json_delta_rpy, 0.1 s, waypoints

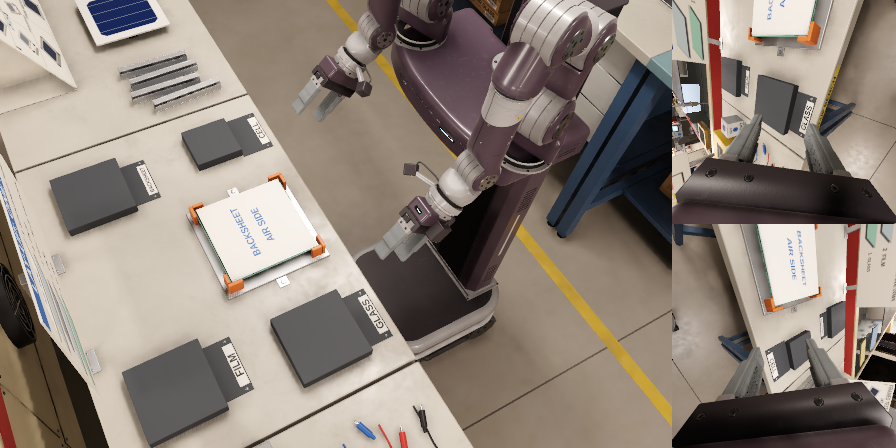R 357 -143 166, 67 -1 -74, 74 0 67, 60. L 377 239 156, 67 0 -74, -74 0 -67, 60. Base. Camera 821 719 1189, -30 -47 -83, -88 48 5

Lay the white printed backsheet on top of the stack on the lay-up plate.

{"done": true}
